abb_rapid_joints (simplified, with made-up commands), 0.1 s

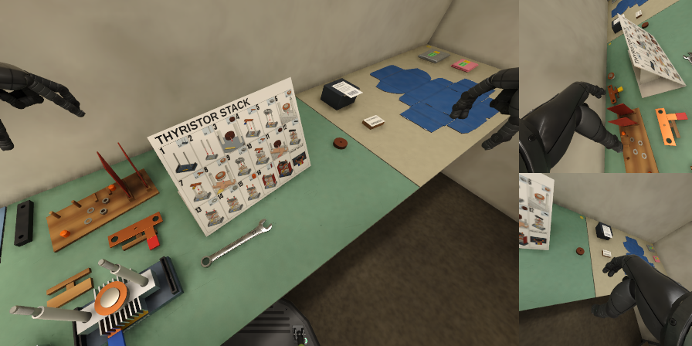R joints 105 87 -71 116 -95 84 -150, 407 -401 315, 0 0 -100, 100 0 0, 70, tips 15 4 124, 24 89 125, 7 89 125, -10 40 66, -22 39 59. L joints 130 86 -98 104 108 -80 -13, 406 400 318, 0 0 -100, -82 57 0, 96, tips 15 12 123, 24 -106 124, 7 -106 125, -10 -40 66, -21 -39 59. Torso joints 259. Base. Head 0 48. Camera 104 1 561, 62 0 -79, 0 -100 0
T_ROB_R: MoveAbsJ [105.3,86.6,-71.2,116.3,-94.6,84.4,-150.1], v10, fine, tool0;
T_ROB_R: g_MoveTo 69.5;
T_ROB_R: Set_thumb [15.3,4.5,124.2];
T_ROB_R: Set_index [23.9,89.2,125.1];
T_ROB_R: Set_middle [6.7,88.8,125.5];
T_ROB_R: Set_ring [-9.6,40.3,65.7];
T_ROB_R: Set_little [-21.6,39.2,59.0];
T_ROB_L: MoveAbsJ [129.7,85.7,-98.4,104.4,108.4,-79.6,-12.5], v10, fine, tool0;
T_ROB_L: g_MoveTo 96.0;
T_ROB_L: Set_thumb [14.8,12.4,122.9];
T_ROB_L: Set_index [23.5,-105.9,124.2];
T_ROB_L: Set_middle [6.7,-106.0,125.3];
T_ROB_L: Set_ring [-9.9,-40.0,66.0];
T_ROB_L: Set_little [-21.4,-39.3,59.2];
Set_torso [259.0];
Set_base [0.0,0.0,0.0];
Set_head [0.0,47.9];

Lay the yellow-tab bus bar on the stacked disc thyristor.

T_ROB_R: g_MoveTo 69.4;
T_ROB_R: Set_thumb [15.3,4.3,124.3];
T_ROB_R: Set_index [23.8,89.4,125.1];
T_ROB_R: Set_middle [6.8,88.7,125.5];
T_ROB_R: Set_ring [-9.7,40.3,65.9];
T_ROB_R: Set_little [-21.4,39.2,59.1];
T_ROB_L: MoveAbsJ [129.7,85.8,-98.4,104.5,108.4,-79.6,-12.5], v200, fine, tool0;
T_ROB_L: Set_thumb [15.4,12.0,122.7];
T_ROB_L: Set_index [23.6,-105.9,124.3];
T_ROB_L: Set_middle [6.7,-106.2,125.2];
T_ROB_L: Set_ring [-9.9,-39.8,65.4];
T_ROB_L: Set_little [-21.3,-39.3,59.2];
Set_base [11.8,8.2,-3.2];
Set_head [0.1,48.0];
